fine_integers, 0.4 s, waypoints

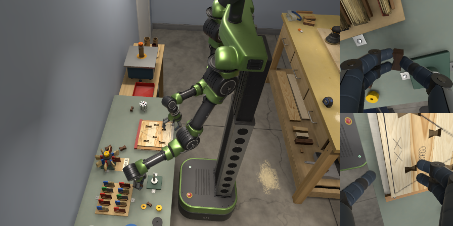R 326 -21 89, 26 2 -97, 97 -1 26, 62, tips 0 -41 146, 12 38 146, -12 38 146. L 472 412 63, 2 5 -100, -38 -92 -5, 7, tips 0 12 145, 12 -12 146, -12 -13 146. Base. Camera 252 1235 1575, 4 -68 -73, -100 -7 1
32601,-2140,8871,21047,20826,3003,6185,0,-4051,14559,1151,3848,14646,-1152,3839,14627,47182,41215,6310,-30323,6045,-116,739,0,1209,14459,1152,-1211,14617,-1151,-1268,14605,0,0,0

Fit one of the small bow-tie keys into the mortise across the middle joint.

26960,-5528,9493,22032,21875,3153,6214,0,-3991,14480,1151,3850,14650,-1151,3889,14631,45790,29219,7449,-30669,4274,-62,0,0,369,14141,1152,-497,14374,-1152,-519,14339,2,6,2
